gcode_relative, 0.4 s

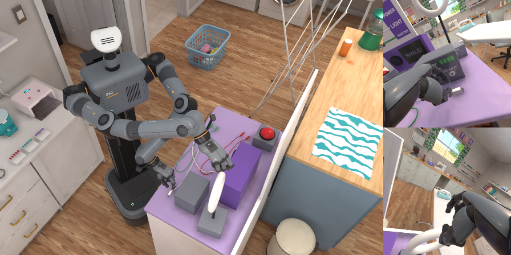R 738 129 1331, 22 11 -97, 97 6 23, 16, tips 17 24 108, 26 69 109, 6 44 75, -13 40 67. L 474 13 898, 30 -8 -95, -76 -62 -19, 0, tips 22 -50 119, 27 -82 124, 6 -44 75, -13 -41 67. Base. Camera 1238 -350 2421, -52 35 -78, 55 83 1

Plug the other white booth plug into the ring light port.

T1 G91 G1 X0.0 Y0.0 Z0.0 A0.0 B0.0 C0.0 S16.0
T2 G91 G1 X10.7 Y-2.2 Z-18.7 A0.0 B-0.1 C-1.0 S1.5
T2 M100 (index) 0.3 -3.4 0.5
